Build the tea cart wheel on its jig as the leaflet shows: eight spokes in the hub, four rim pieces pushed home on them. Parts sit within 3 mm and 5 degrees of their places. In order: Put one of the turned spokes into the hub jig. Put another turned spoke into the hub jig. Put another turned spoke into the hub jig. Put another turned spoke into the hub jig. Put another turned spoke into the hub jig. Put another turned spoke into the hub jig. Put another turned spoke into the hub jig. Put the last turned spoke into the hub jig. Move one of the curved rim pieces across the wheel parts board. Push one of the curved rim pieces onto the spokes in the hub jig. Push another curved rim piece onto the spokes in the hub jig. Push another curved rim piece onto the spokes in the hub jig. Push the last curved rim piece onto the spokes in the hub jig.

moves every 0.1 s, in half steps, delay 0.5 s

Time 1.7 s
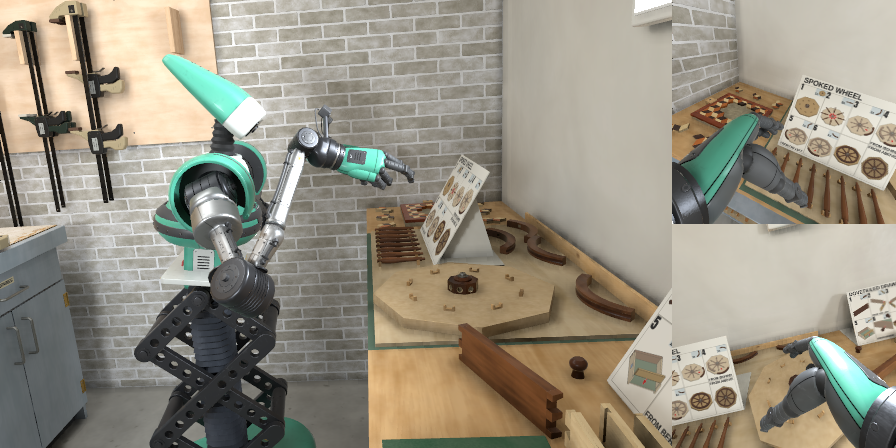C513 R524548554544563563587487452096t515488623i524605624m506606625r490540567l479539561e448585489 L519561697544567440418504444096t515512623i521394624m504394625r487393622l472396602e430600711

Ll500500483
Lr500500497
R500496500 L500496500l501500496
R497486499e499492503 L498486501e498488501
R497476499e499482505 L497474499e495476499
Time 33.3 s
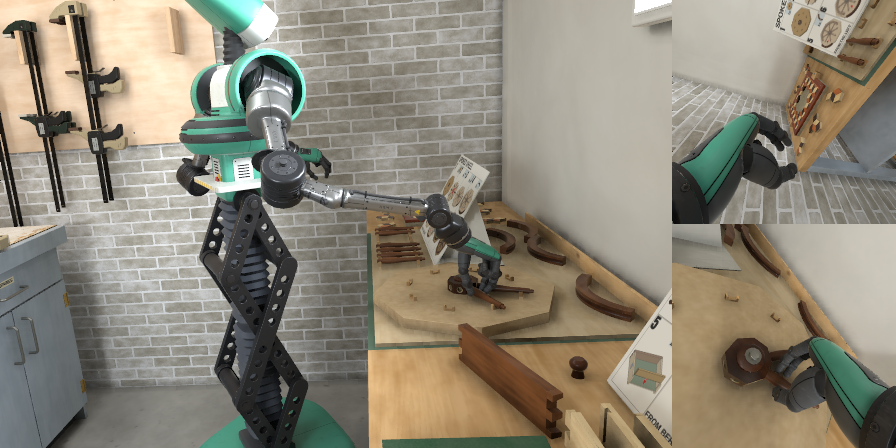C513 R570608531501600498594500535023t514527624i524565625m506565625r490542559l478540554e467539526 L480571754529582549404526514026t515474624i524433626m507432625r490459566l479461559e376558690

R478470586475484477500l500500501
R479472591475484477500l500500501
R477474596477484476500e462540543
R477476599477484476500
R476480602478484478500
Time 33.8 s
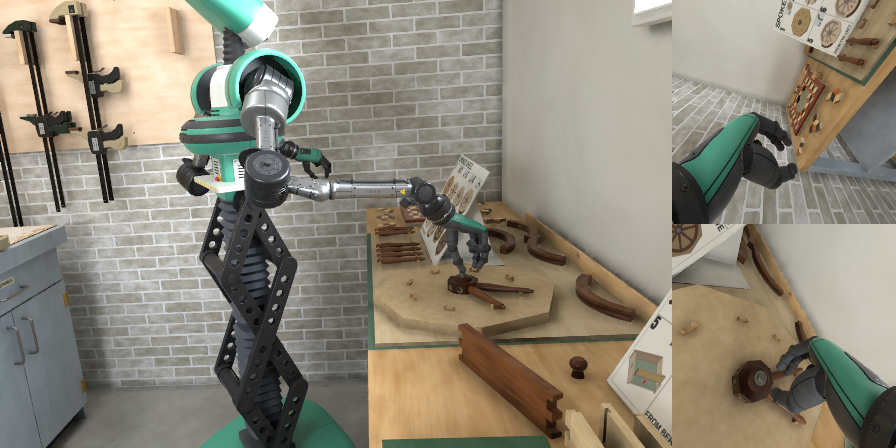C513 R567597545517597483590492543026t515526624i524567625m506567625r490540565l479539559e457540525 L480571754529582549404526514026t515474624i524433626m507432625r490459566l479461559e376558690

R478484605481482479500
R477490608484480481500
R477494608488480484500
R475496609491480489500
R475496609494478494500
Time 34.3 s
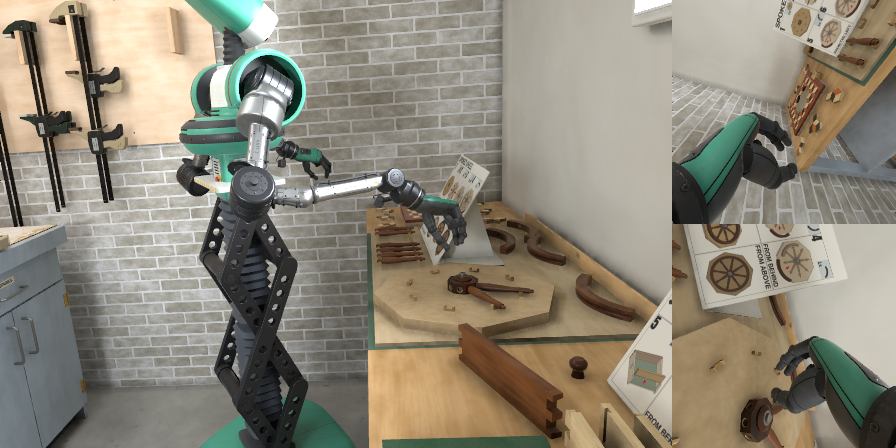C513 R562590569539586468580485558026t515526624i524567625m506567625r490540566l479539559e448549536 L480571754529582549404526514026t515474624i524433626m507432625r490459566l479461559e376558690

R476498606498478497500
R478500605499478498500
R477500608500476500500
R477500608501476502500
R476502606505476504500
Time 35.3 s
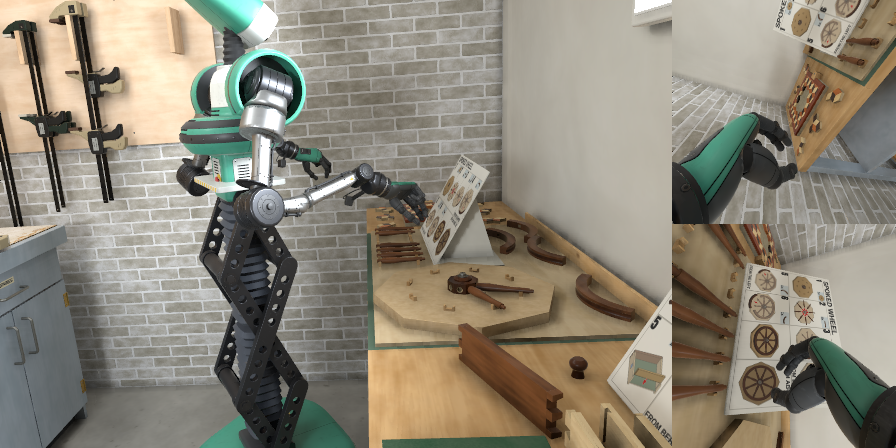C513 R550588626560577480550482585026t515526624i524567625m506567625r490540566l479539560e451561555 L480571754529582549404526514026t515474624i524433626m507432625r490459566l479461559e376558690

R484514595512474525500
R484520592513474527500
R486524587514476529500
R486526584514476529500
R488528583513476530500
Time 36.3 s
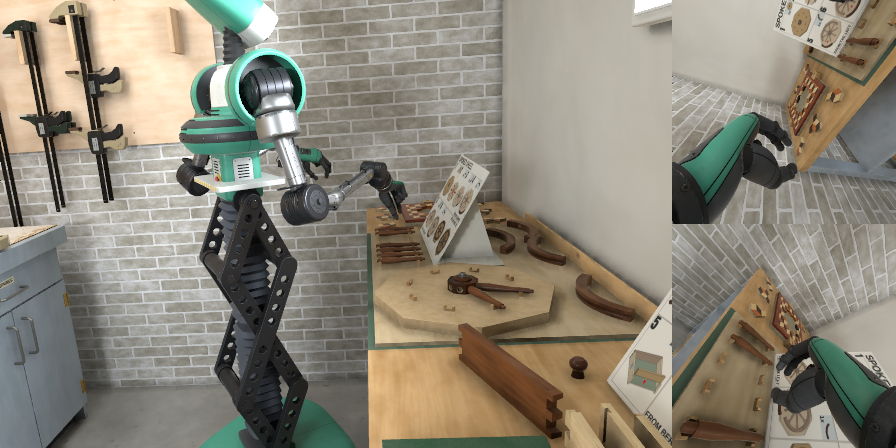C513 R540596674531594515519479596026t515526624i524567625m506567625r490540566l479539560e475563574 L480571754529582549404526514026t515474624i524433626m507432625r490459566l479461559e376557690

R498516524506492510500e531482514
R500510512503496505500e520490507
hold
R500502500501500502500
hold
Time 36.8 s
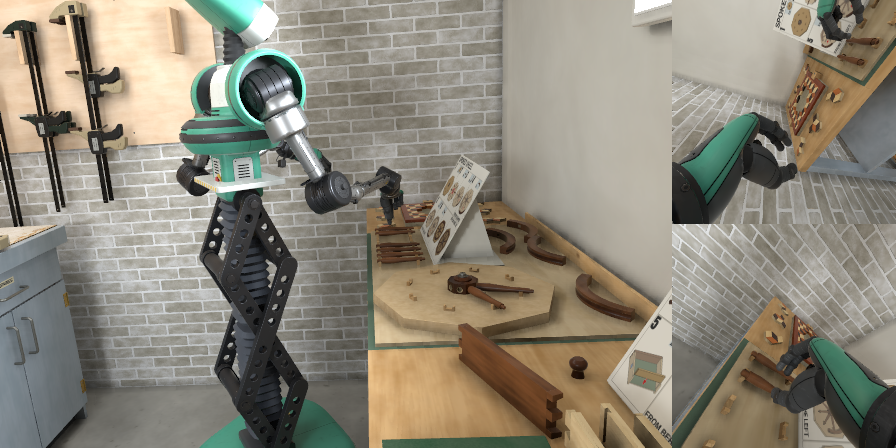C513 R536604692507596526507474596026t515526624i524567625m506567625r490540566l479539560e489559585 L480571754529582549404526514026t515474624i524433626m507432625r490459566l479461559e376558690

hold
hold
R499506498
R499516498
R499528498499498503500
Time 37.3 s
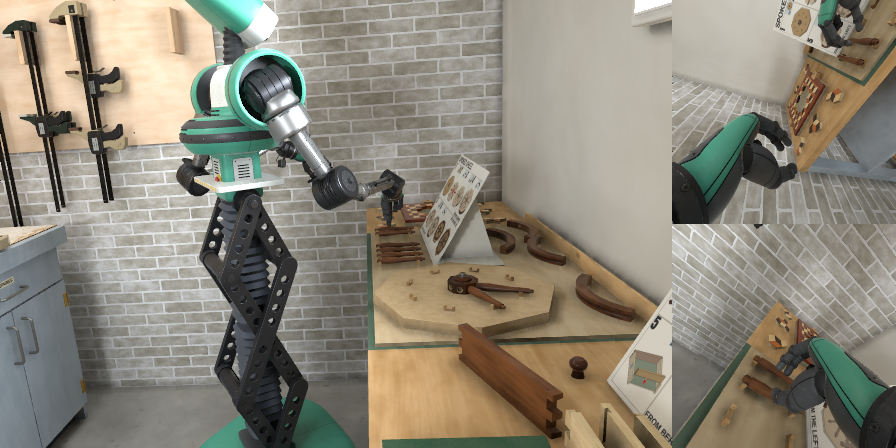C513 R536606695502596528506472596026t515526624i524567625m506567625r490540566l479539560e494556587 L480571754529582549404526514026t515474624i524433626m507432625r490459566l479461559e376558690

R499536498
R499536498501498502500
R499532498500498500500
R500520500
R500512500
hold
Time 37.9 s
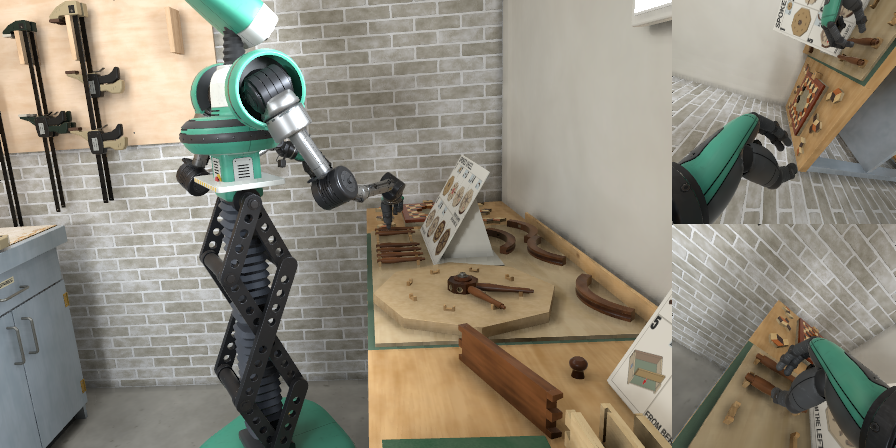C513 R535610695501596527505472596026t515526624i524567625m506567625r490540566l479539560e494556589 L480571754529582549404526514026t515474624i524433626m507432625r490459566l479461559e376558690

hold
hold
hold
hold
Rt500505500i500495500m500496500
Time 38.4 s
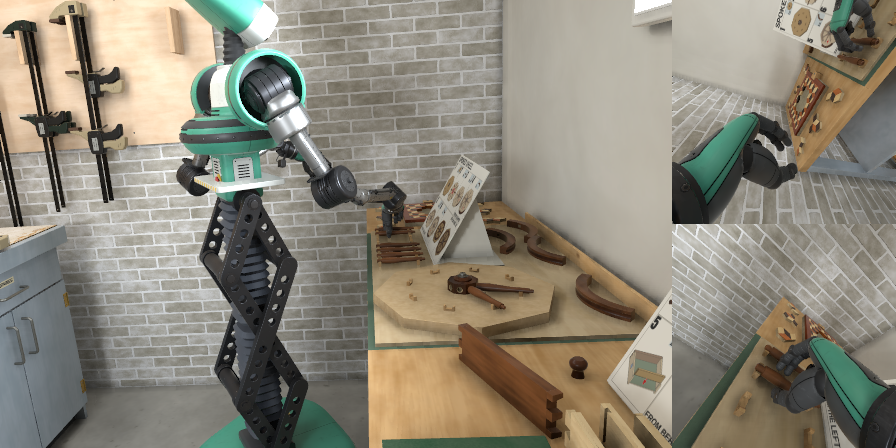C513 R535616695500596528504472596026t515526624i524567625m506567625r490540566l479539560e493556590 L480571754529582549404526514026t515474624i524433626m507432625r490459566l479461559e376558690

hold
Rt500505500i500495500
Rt500502500i500498500
Rt501504499i500498499m500499500r500500499l500500499
Rt501505498i499497499r500500497l501500497
R500494500t501506498i499496499m500498499
R500486500t500505499r500500497
R501474495500502500500r500500497l500500498
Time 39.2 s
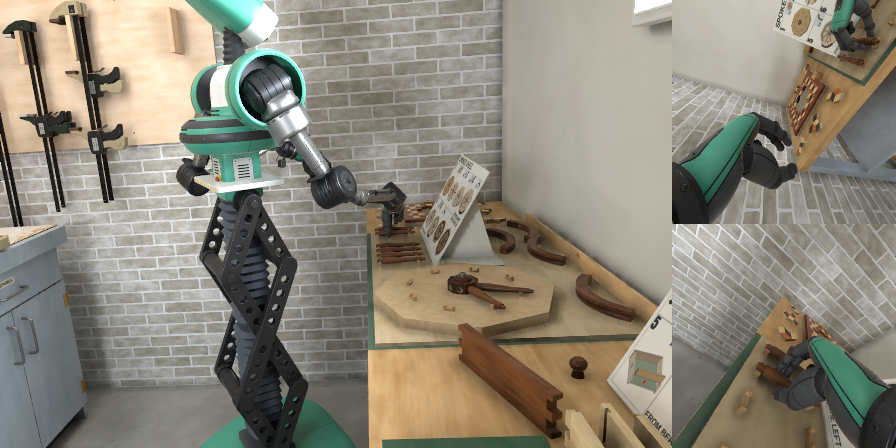C513 R535616694500596527504473596017t515531625i524563626m506563625r490540566l479539560e493556590 L480571754529582549404526514026t515474624i524433626m507432625r490459566l479461559e376558690

R504462486501506497500m500498500
R509450472500512493500r499501498l500501498
R512444454498518489500
R517442437499526487500
R520446426498530485500r500501499l500501499
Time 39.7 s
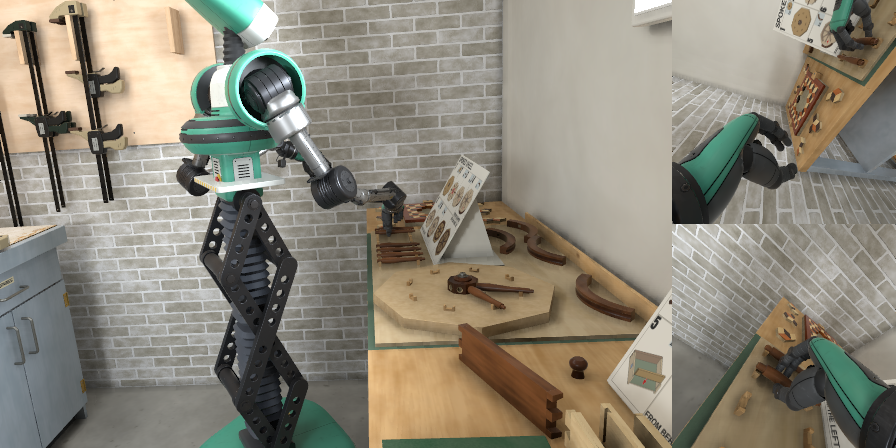C513 R535615694501596527504473596015t515532624i524563625m506562624r491540563l479539557e493556590 L480571754529582549404526514026t515474624i524433626m507432625r490459566l479461559e376558690

R523450420498532485500
R524456417497534483500
R523462415497536483500e435514457
R521466416497536483500e432514466
R522470414497536483500e430510471
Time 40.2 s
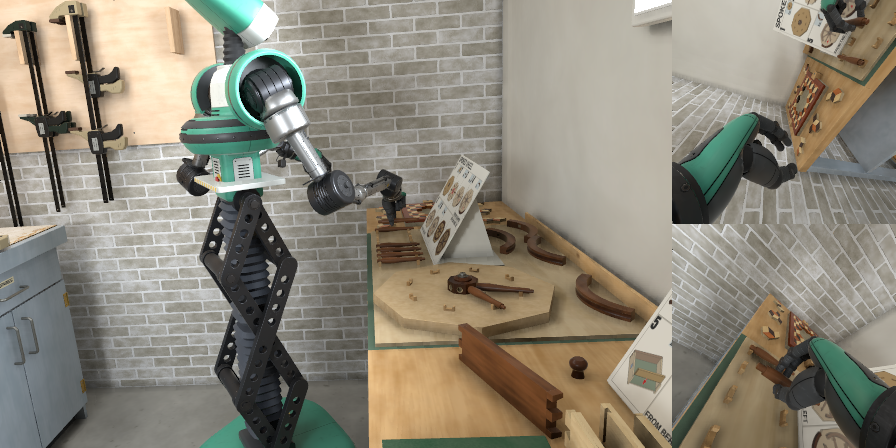C513 R538602686511596527515472595015t515532624i523562625m506562625r490541560l479540554e490558577 L480571754529582549404526514026t515474624i524433626m507432625r490459566l479461559e376558690

R522476414495536484500e431508477
R520482412496536486500e431506485
R521488409496536489500e431504489
R521494405497536490500
R520496403497538490500
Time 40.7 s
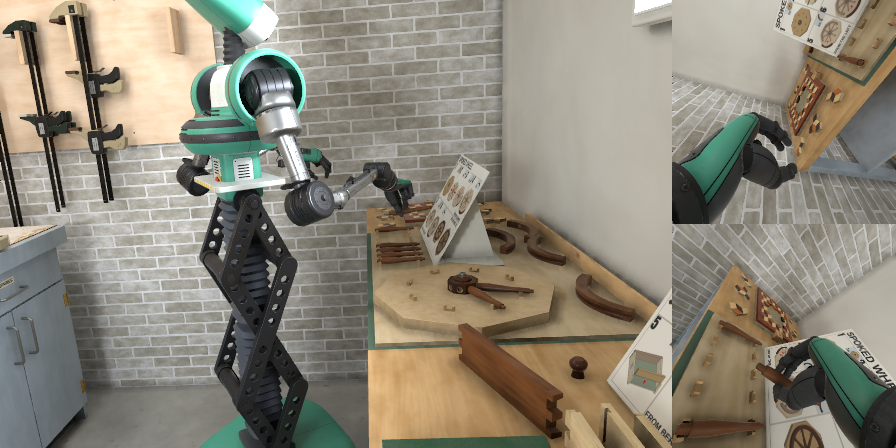C513 R545590662533593518540469586015t514532624i523562625m506562625r490542559l478541554e473562562 L480571754529582549404526514026t515474624i524433626m507432625r490459566l479461559e376558690

R518498399496538493500
R518500395496538498500
R517502390497540499500
R515504390497540499500e463490489
R512504389498538501500e472490484
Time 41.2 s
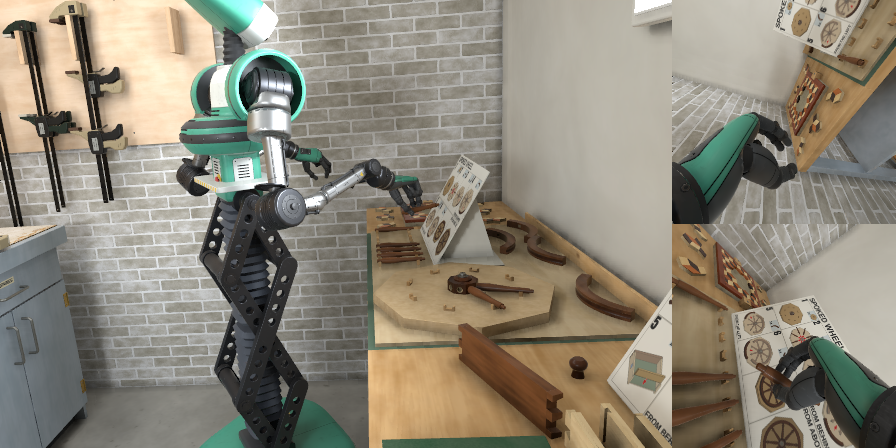C513 R551586638547588503562465570015t514532624i523562625m506562625r490542559l478541554e456562558 L480571754529582549404526514026t515474624i524433626m507432625r490459566l479461559e376558690

R512504389500538500500e477490484
R511506387501538502500e483490482
R506506388500538504500e487490482
R505508389502538508500e488492491
R505510389506536510500
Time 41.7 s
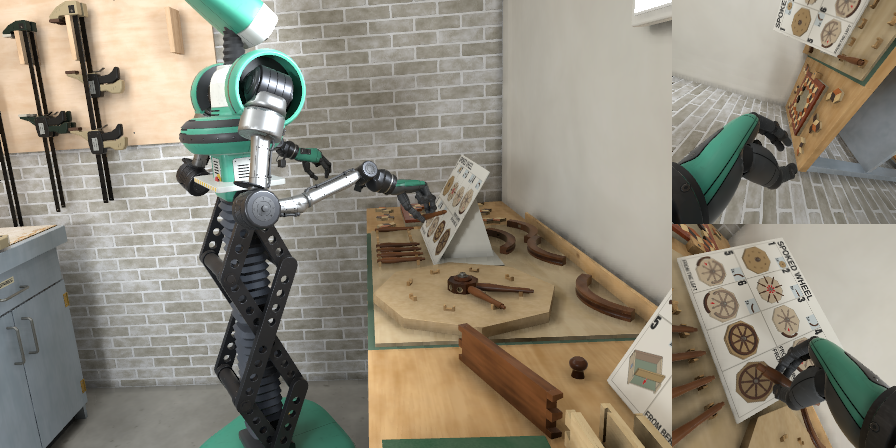C513 R556585613547587488579464549015t515532624i523562625m506562625r490542559l478541554e446561557 L480571754529582549404526514026t515474624i524433626m507432625r490459566l479461559e376558690

R502512388510534513500
R500516389512532514500
R500520392513532515500
R500522396516530516500
R497524400518530515500
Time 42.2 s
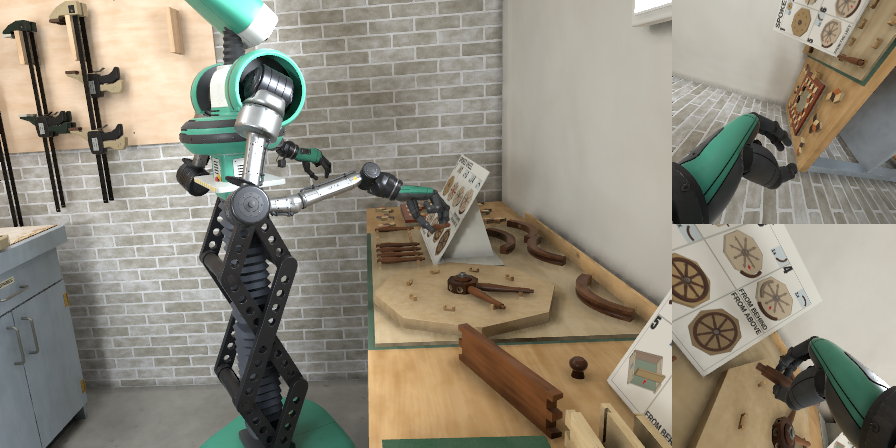C513 R558586581537589474593466517015t514532624i523562625m506562625r490542559l478541554e441557552 L480571754529582549404526514026t515474624i524433626m507432625r490459566l479461559e376557690

R496526401520528514500
R496526405521528516500
R495526408521528516500e524494477
R497530419519524512500
R498534432515520510500
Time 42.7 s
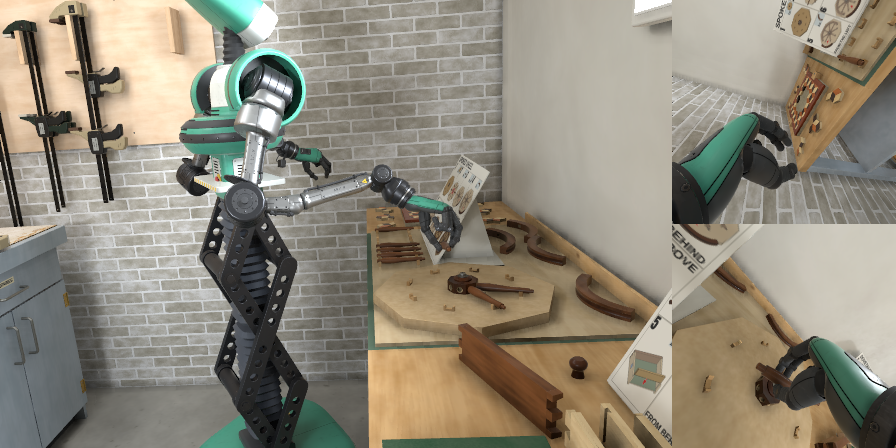C513 R558590556520595477597477490015t514532624i523562625m506562625r490542559l478541554e442557550 L480571754529582549404526514026t515474624i524433626m507432625r490459566l479461559e376557690

R498536453511514507500
R498534473506510503500
R499526487503504501500t502504499i500497499m500498499
R500518496
hold
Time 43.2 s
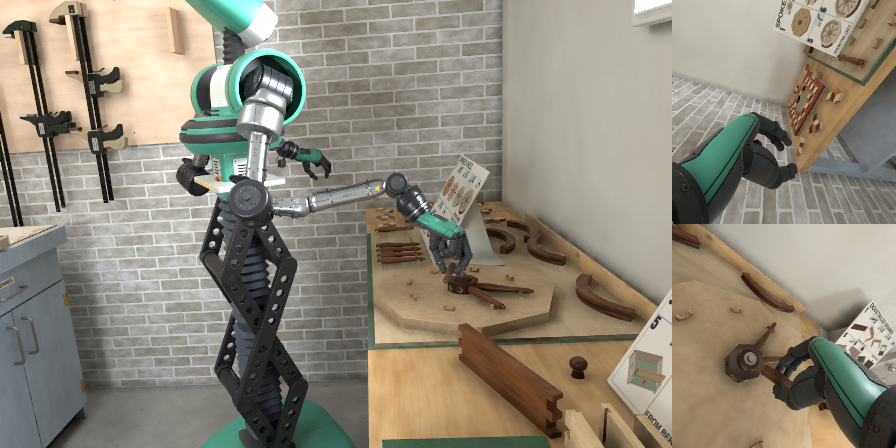C513 R556599531502600493592496462015t514532624i523562625m506562625r490542559l478541554e448555545 L480571754529582549404526514026t515474624i524433626m507432625r490459566l479461559e376558690

hold
R498500501
hold
hold
hold
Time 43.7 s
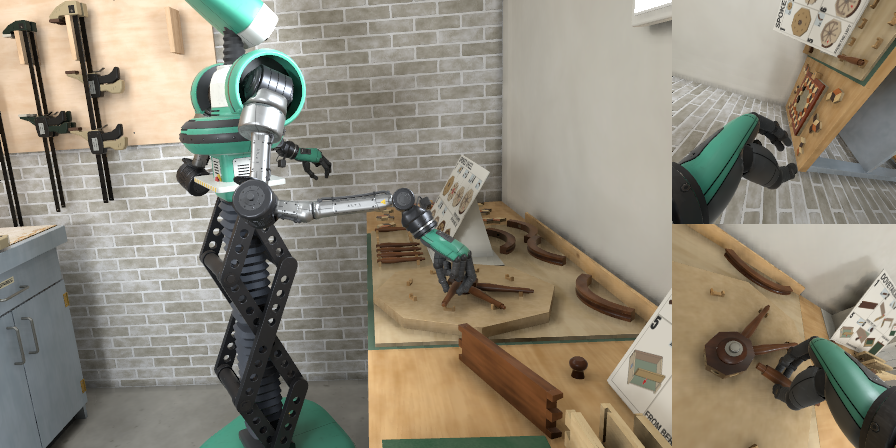C513 R556606525499600498590500457015t515532624i524562625m506562625r490542559l478541554e450556545 L480571754529582549404526514026t515474624i524433626m507432625r490459566l479461559e376558690

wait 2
R503508501498500501500
R505516501497498502500
R504518502497498502500
R501516502
R502510503
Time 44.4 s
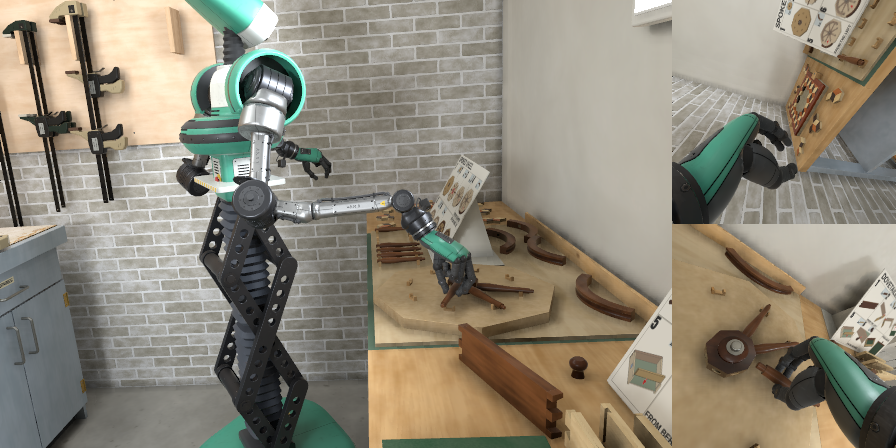C513 R556606525499600498590500457015t516532624i524562625m506562625r490542559l478541554e449556545 L480571754529582549404526514026t515474624i524433626m507432625r490459566l479461559e376558690

R503504505t500505499
R505500509
R505500513
R506500515
R506502515502500499500
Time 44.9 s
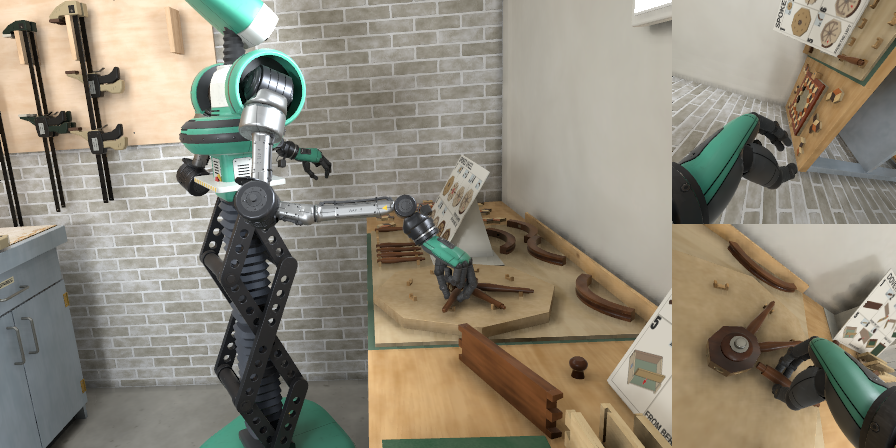C513 R556610526498600496591500458015t516532624i524562625m506562625r490542559l478541554e451556546 L480571754529582549404526514026t515474624i524433626m507432625r490459566l479461559e376558690

R507502517503500498500
R507502517503500498500
R507502512
hold
hold
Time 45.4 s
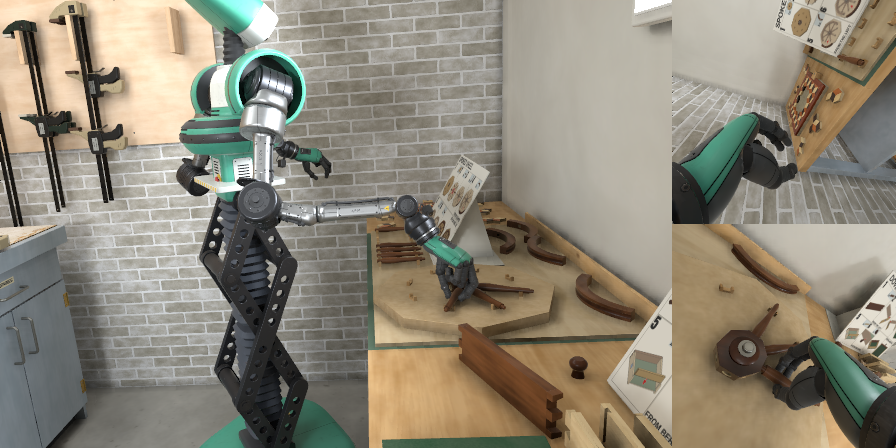C513 R558610529498600496591500458015t515532624i524562625m506562625r490542559l478541554e452557547 L480571754529582549404526514026t515474624i524433626m507432625r490459566l479461559e376558690

hold
hold
R500498500t501502500i500499500m500499500
Rt500501500i500499500m500499500
Rt500499500i500501500m500501500
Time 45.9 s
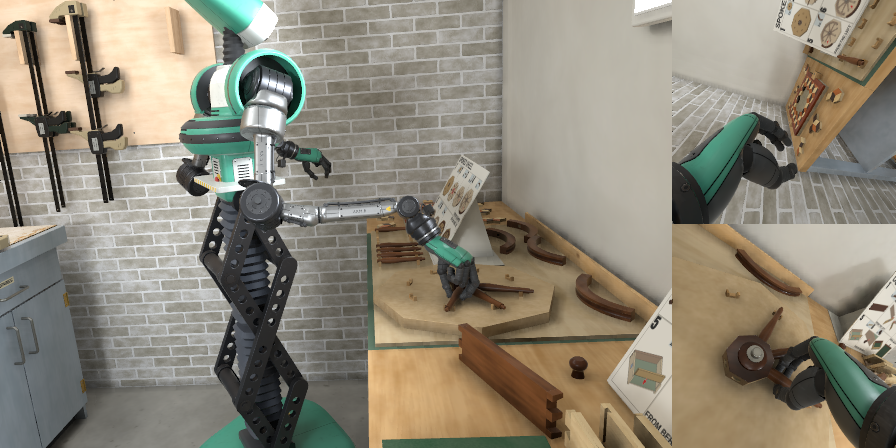C513 R559611531499600498591500458016t514531625i524562625m506562625r490542559l478541554e453558548 L480571754529582549404526514026t515474624i524433626m507432625r490459566l479461559e376558690

R501496502t500498500i500502500m500502500
R501490502t500498500i500503500m500503500
R499484503t500497500i500503500m500503500
R499472510497498499500t501497500i500503500m500503500r500500502l500500501
R497462523494494497500l501498503
R497456543490486494500m500502500
R497456562486482492500r500500502l500499504
R497460578481478488500r500500502
R497464590478474485500l500500502
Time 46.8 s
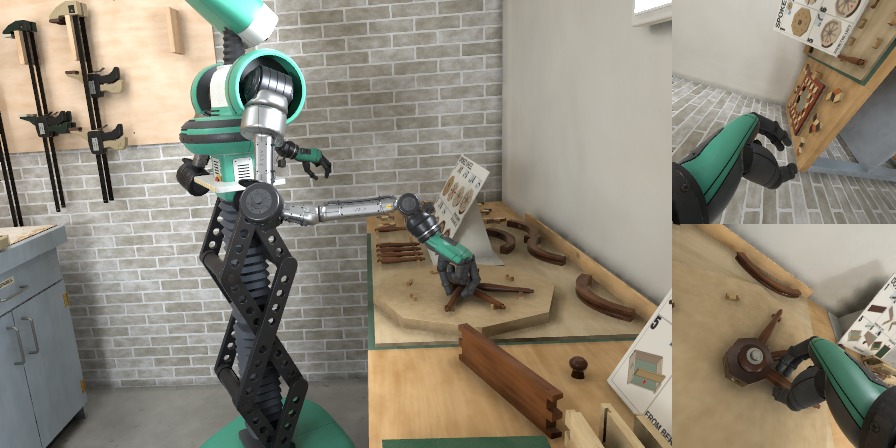C513 R559608532499600498591500458022t514528625i524565625m506565625r490542559l478541554e452558548 L480571754529582549404526514026t515474624i524433626m507432625r490459566l479461559e376558690

R496468597478472485500r500500502l501500501e477500511
R496470601479470487500l501500501
R496474604480470486500
R493478608482470485500r500499501
R493482611485470486500
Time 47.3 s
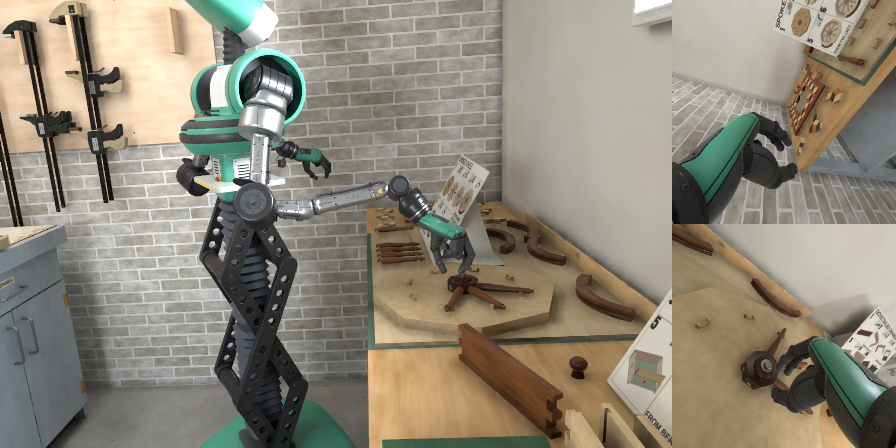C513 R559598544507599488595490470026t515526625i524567625m506567625r490542563l478539558e448558550 L480571754529582549404526514026t515474624i524433626m507432625r490459566l479461559e376558690

R491486612488468486500r500499501e498502501
R491490612490468487500r500499501e508500493
R491494612494466490500
R491494612496464493500
R491498612498464497500
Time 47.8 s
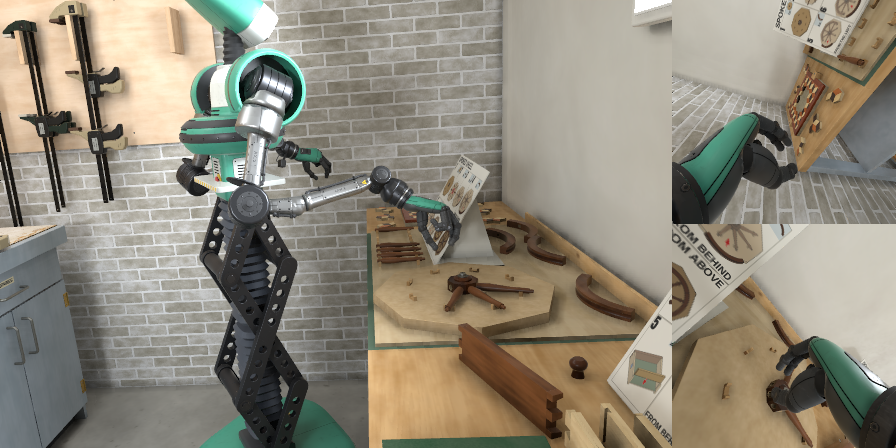C513 R558591569525593473596474498026t515526625i524567625m506567625r490541565l479539559e443559554 L480571754529582549404526514026t515474624i524433626m507432625r490459566l479461559e376558690

R489498613499464498500
R488500611502464499500
R486500612502464499500
R485500610503462501500
R485500610502462503500
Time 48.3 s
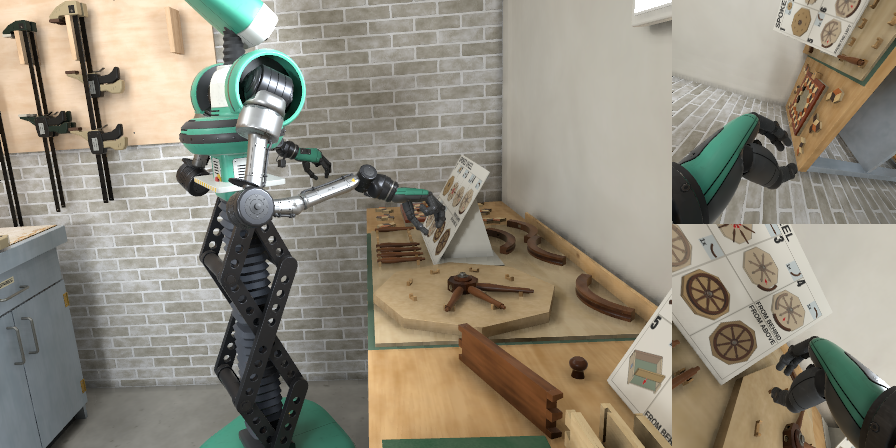C513 R556588599542588476589465528026t515526625i524567625m506567625r490540566l479539560e444560555 L480571754529582549404526514026t515474624i524433626m507432625r490459566l479461559e376558690

R486502608502462503500
R485504606503462505500
R484504604503462510500
R484504604504464511500
R485508601505464513500
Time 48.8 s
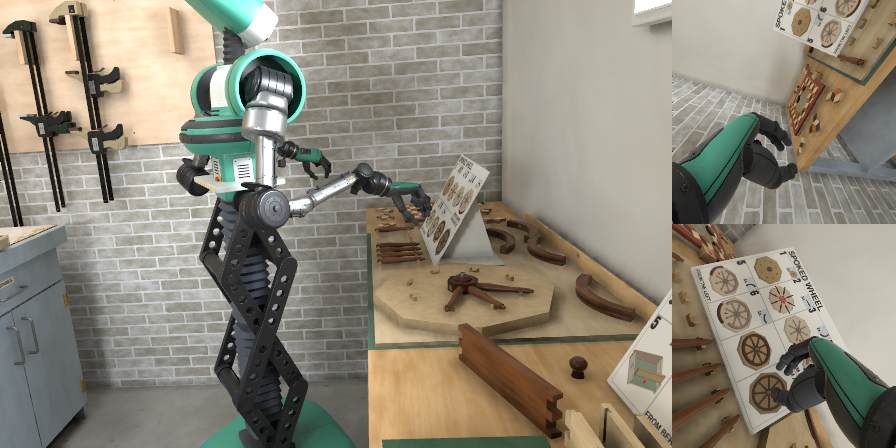C513 R552588631549587492573464558026t515526625i524567625m506567625r490540566l479539560e456562559 L480571754529582549404526514026t515474624i524433626m507432625r490459566l479461559e376558690

R485512597505464516500
R485516594505464516500
R487522593505464516500
R486526591504464519500
R484528592504464519500
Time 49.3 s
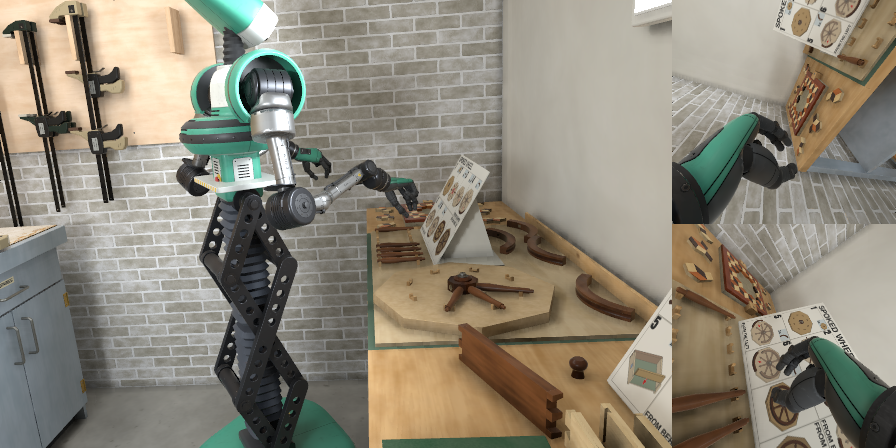C513 R548589656544589506556467576026t515526625i524567625m506567625r490540566l479539560e468563564 L480571754529582549404526514026t515474624i524433626m507432625r490459566l479461559e376558690

R484530592504464519500
R485534590504466519500
R486534584504468519500e558460573
R488530572503474517500e545462569
R493524552503482512500e526470561
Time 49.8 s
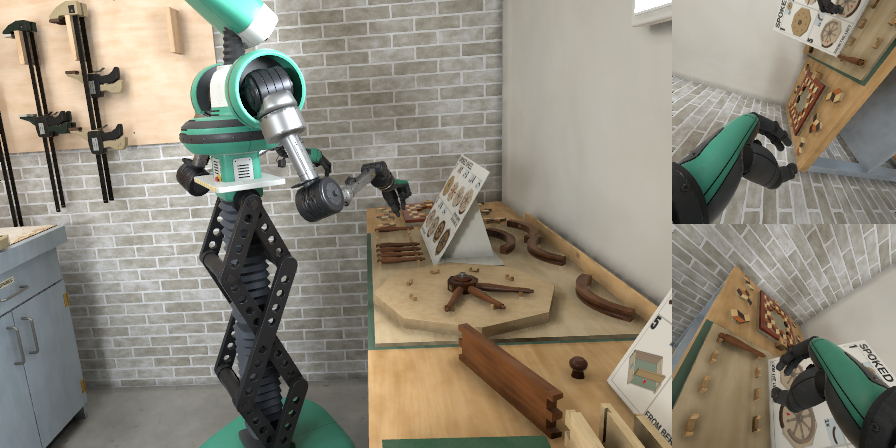C513 R542595683525594521531472591026t515526625i524567625m506567625r490540566l479539560e489559577 L480571754529582549404526514026t515474624i524433626m507432625r490459566l479461559e376558690

R496516533502488508500
R497508515
R499504505501498502500
R498500501
hold
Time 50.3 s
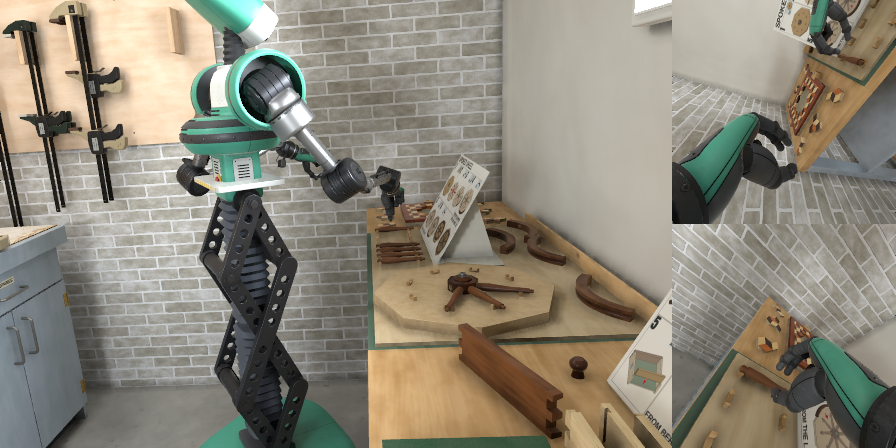C513 R538604704505596526509473596026t515526625i524567625m506567625r490540566l479539560e501550595 L480571754529582549404526514026t515474624i524433626m507432625r490459566l479461559e376558690

hold
hold
R500508500
R498516501500498500500
R497528502
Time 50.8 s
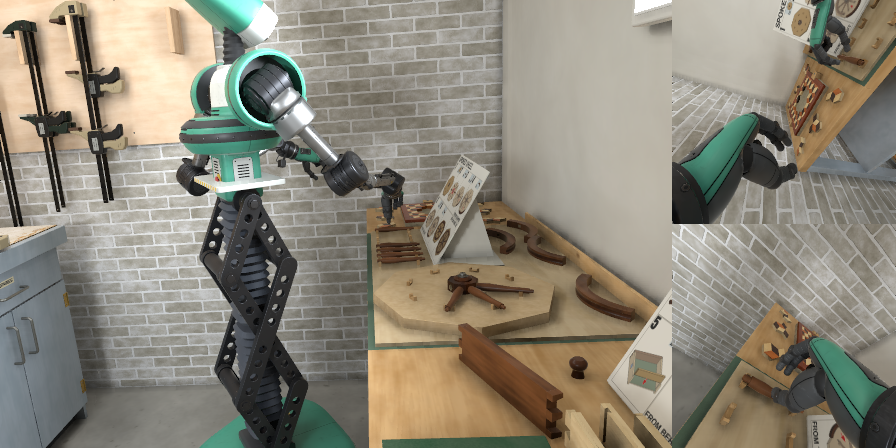C513 R537606708501596527506473596026t515526625i524567625m506567625r490540566l479539560e502549598 L480571754529582549404526514026t515474624i524433626m507432625r490459566l479461559e376558690

R498534501500498500500
R497534499
R497528499
R498520501
R500512500
R502506499
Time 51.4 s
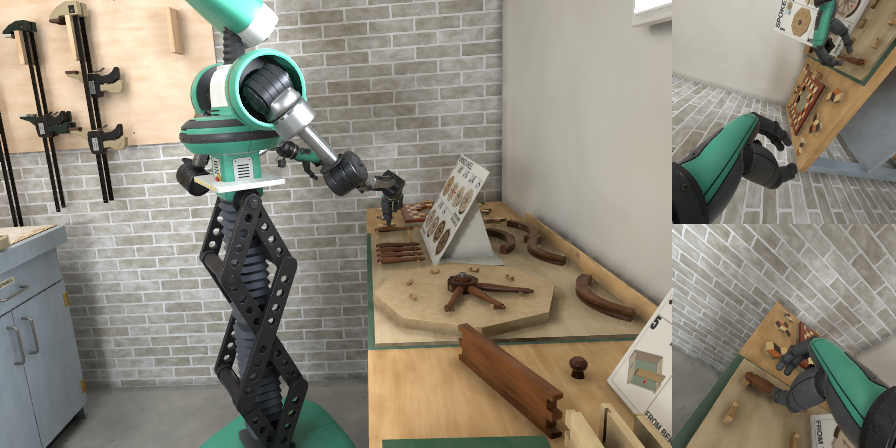C513 R537610708501596527505473596026t515526625i524567625m506567625r490540566l479539560e500549600 L480571754529582549404526514026t515474624i524433626m507432625r490459566l479461559e376558690

hold
hold
hold
hold
Rt500505500i500495500m500496500
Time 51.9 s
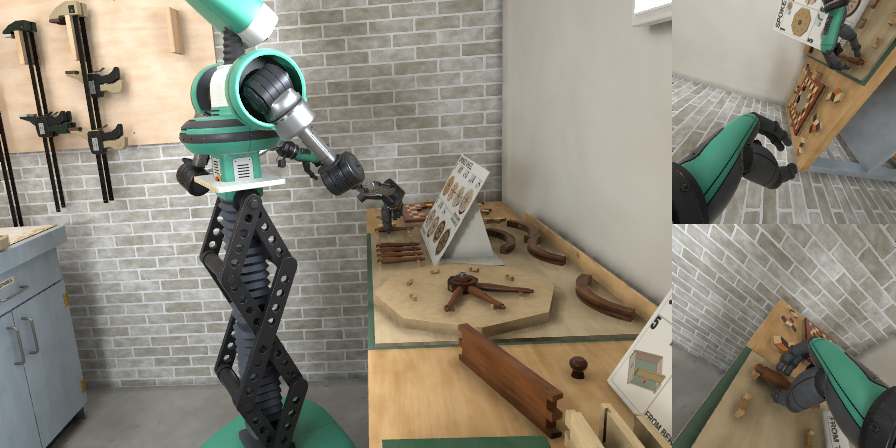C513 R536616708501596527505473596026t515527625i524567625m506567625r490540566l479539560e499549603 L480571754529582549404526514026t515474624i524433626m507432625r490459566l479461559e376558690

hold
Rt500506500i500495500m500496500
Ri500496500m500496500
Rt501504499i499498499m500499500r500500499l500500499
Rt501505498i499497499m500499499r500500497l500500497
R500496500t501508498i499495499m500498499
R500486500t500507498r500500497
R501472495499502503500r500500497l501500498
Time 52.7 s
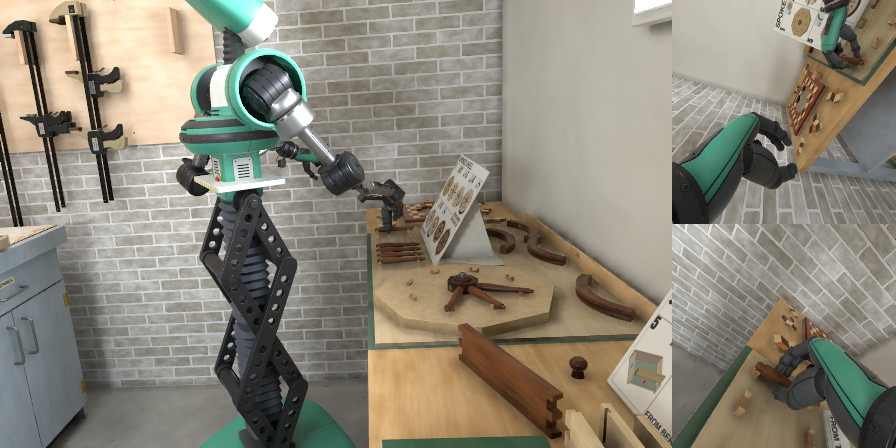C513 R537616708501596527505473596017t515531625i524563626m506564625r490540566l479539560e499549603 L480571754529582549404526514026t515474624i524433626m507432625r490459566l479461559e376558690

R504458484500506504500l501501498
R506444466500512507500r500501498
R510436446500518512500
R513432430500524516500t502506498r500501499l500501499
R516434417502530520500
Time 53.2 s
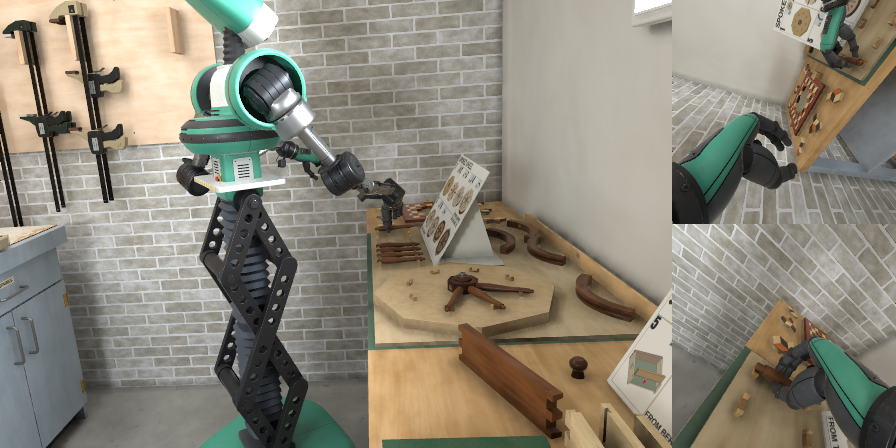C513 R537614707501596527506473596015t514532624i524562626m506562625r490540562l479539556e500549601 L480571754529582549404526514026t515474624i524433626m507432625r490459566l479461559e376558690

R517438409502534520500t502506499r499501499
R517444407505534520500
R515450406507534519500
R515454406506534518500
R515458406507536517500
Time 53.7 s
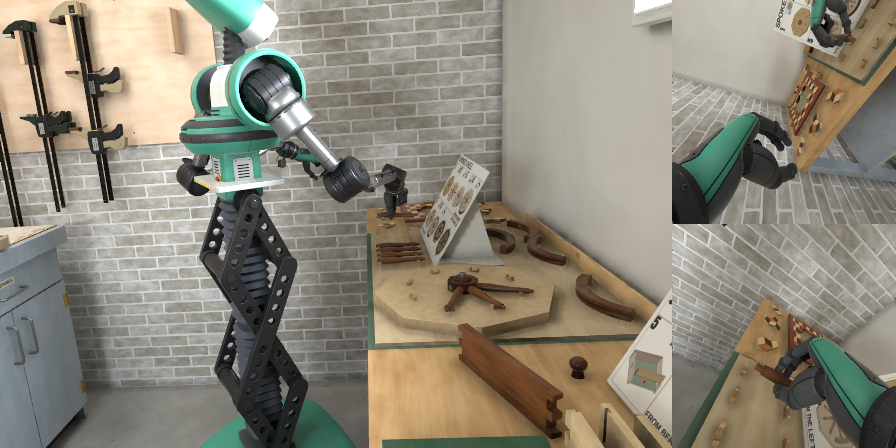C513 R539598693495596528525474593015t514532624i524562626m506562625r490541560l479541554e501552582 L480571754529582549404526514026t515474624i524433626m507432625r490459566l479461559e376558690

R514464404511536515500
R511474403511536512500
R511480403510536510500
R510484406509536508500
R510488406508538507500
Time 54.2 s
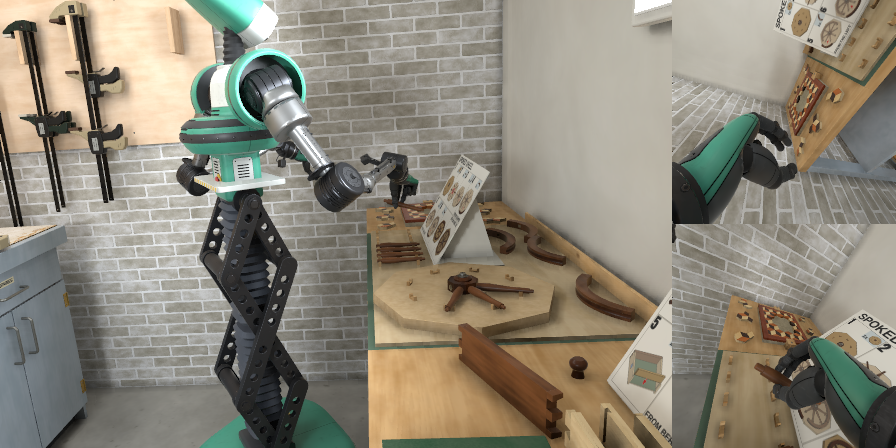C513 R543585672490593534553476581015t515532625i524562626m506562625r490541560l479541554e497552563 L480571754529582549404526514026t515474624i524433626m507432625r490459566l479461559e376558690

R509492407505540504500
R507496408504540502500
R505498409503540501500
R503500410500540500500
R503502413500540500500
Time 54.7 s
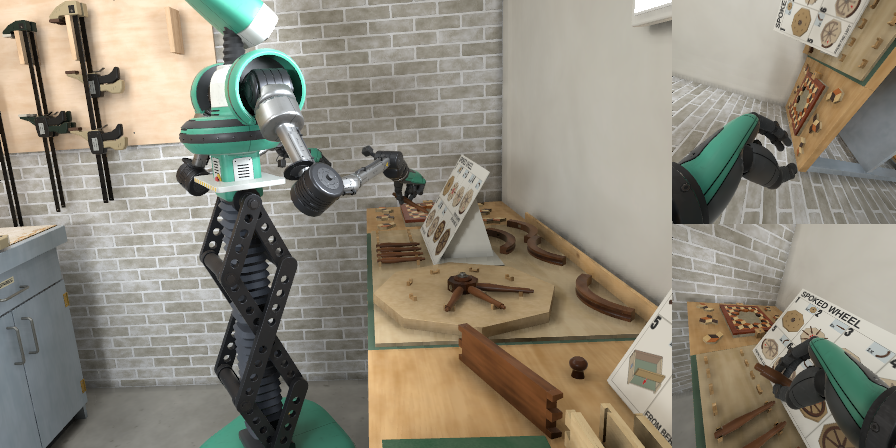C513 R546578646496588547580475554015t515532625i524562626m506562625r490541560l479541554e481548540 L480571754529582549404526514026t515474624i524433626m507432625r490459566l479461559e376558690

R503502413500540500500
R503504413498540501500
R501506414498540501500
R499506415498540501500
R497508416497542502500
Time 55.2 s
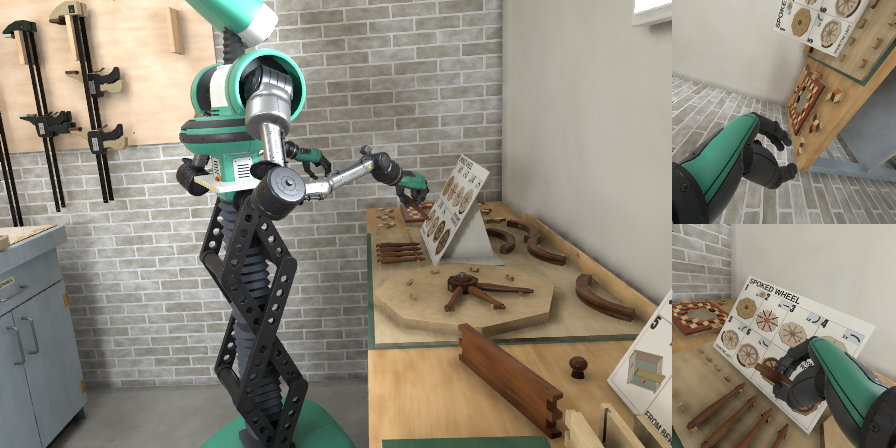C513 R547577625511587548593475526015t515532625i524562626m506562625r490541560l479541554e464548534 L480571754529582549404526514026t515474624i524433626m507432625r490459566l479461559e376558690

R497510419495542503500
R497510423495540503500
R496512426493540504500e464508537
R497514428492540507500e482504520
R497516430492538509500e495502507
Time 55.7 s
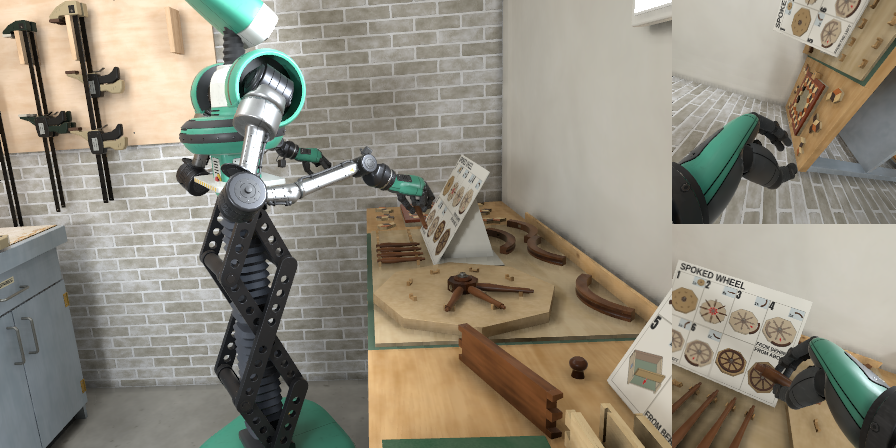C513 R548577601527587540596475489015t515532625i524562626m506562625r490541560l479541554e439550541 L480571754529582549404526514026t515474624i524433626m507432625r490459566l479461559e376558690

R497518430491538512500e506502499
R498522432489538513500e511510507
R498524437490538515500e517514513
R497528439491536517500e521514513
R497528439492536518500e526516513
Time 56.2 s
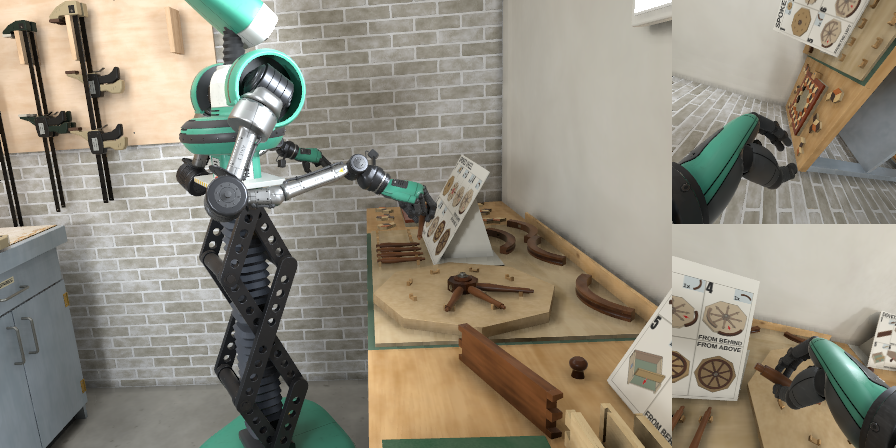C513 R548579584535590526589477461015t515532625i524562626m506562625r490541560l479541554e432552547 L480571754529582549404526514026t515474624i524433626m507432625r490459566l479461559e376558690

R498528437495536519500e528520516
R497530439495536519500e532520519 L500500500
R497530439496534521500
R498528441499534522500
R498530441500532523500
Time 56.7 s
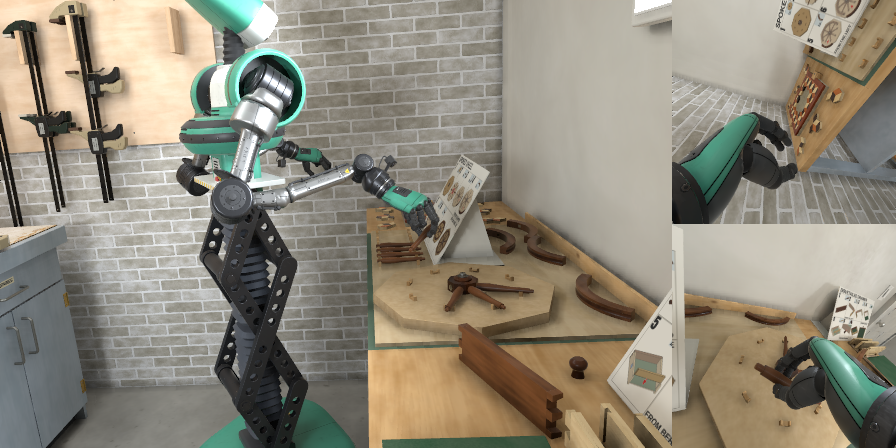C513 R548585567530595508574482436015t515532625i524562626m506562625r490541560l479541554e434554549 L480571754529582549404526514026t515474624i524433626m507432625r490459566l479461559e376558690

R497530444500532523500
R499532447500528521500
R499536454500524516500
R499538466501518513500
R499534478500512507500
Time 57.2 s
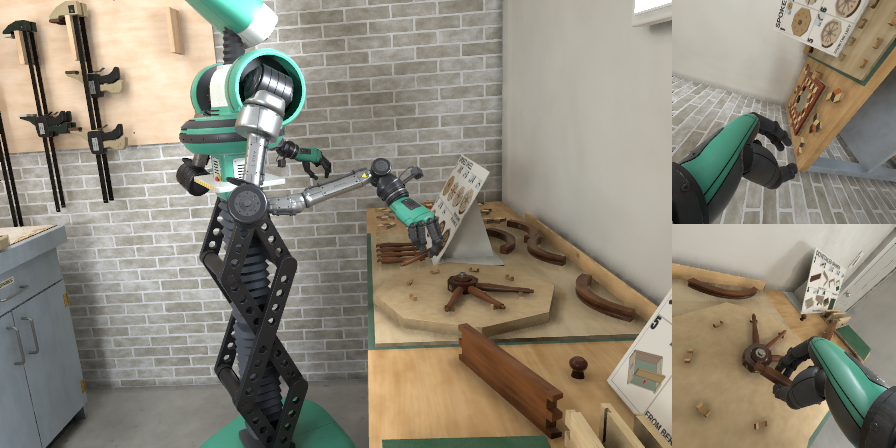C513 R546593549511599499551493414015t515532625i524562626m506562625r490541560l479541554e445559554 L480571754529582549404526514026t515474624i524433626m507432625r490459566l479461559e376557690

R498526489499506503500
R499518498e501500495
Re501498495
R500504500
hold
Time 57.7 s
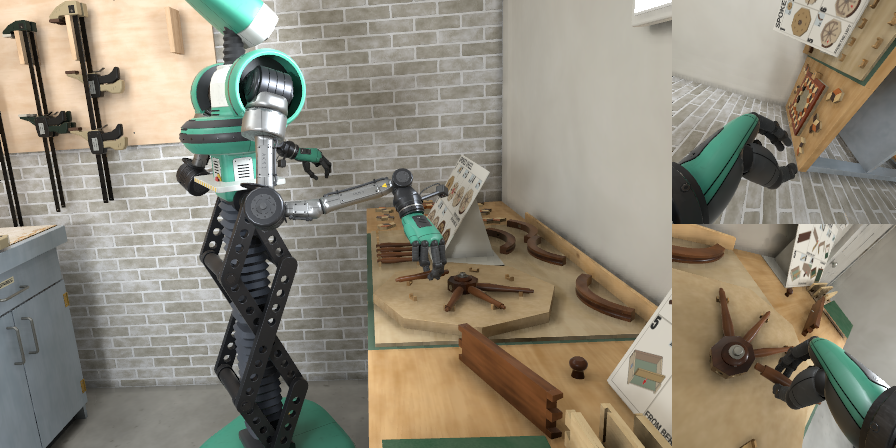C513 R546602538497600498534499406015t515532625i524562626m506562625r490541560l479541554e453561556 L480571754529582549404526514026t515474624i524433626m507432625r490459566l479461559e376557690

hold
hold
hold
hold
hold
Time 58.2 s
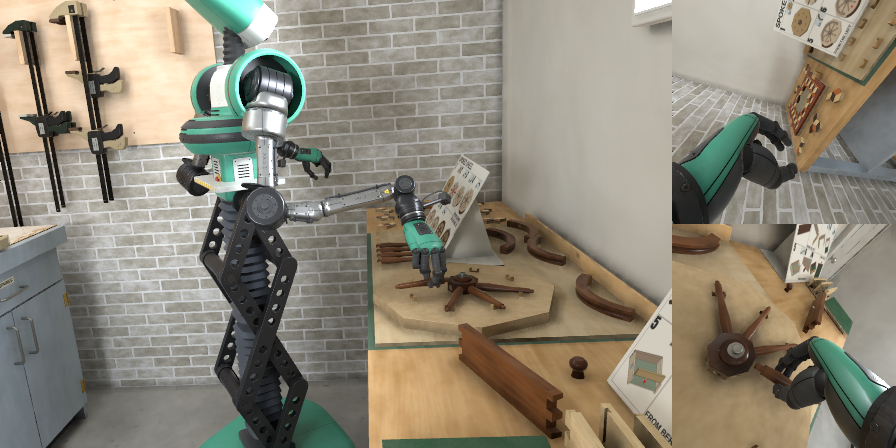C513 R546605538497600498533499406015t515532625i524562626m506562625r490541560l479541554e453561556 L480571754529582549404526514026t515474624i524433626m507432625r490459566l479461559e376557690

R497510499502504499500
R494522497502506496500
R495524499
R500518500
R504510502
R505504501
R508500502
R512500505
